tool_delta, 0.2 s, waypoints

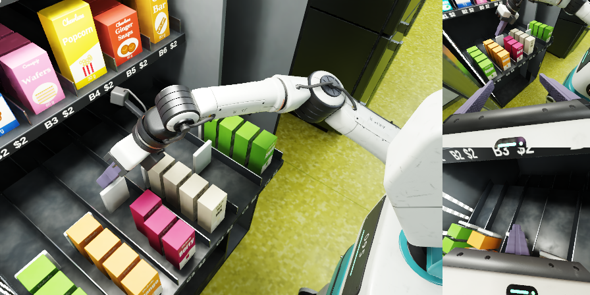R -210 587 380, -61 79 -4, 39 35 85, 0. L -3 509 0, -17 62 76, 95 -9 28, 128. Camera 675, 4 77 63, 100 -5 0

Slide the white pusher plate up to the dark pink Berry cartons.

R456492481500492504501 L500500500
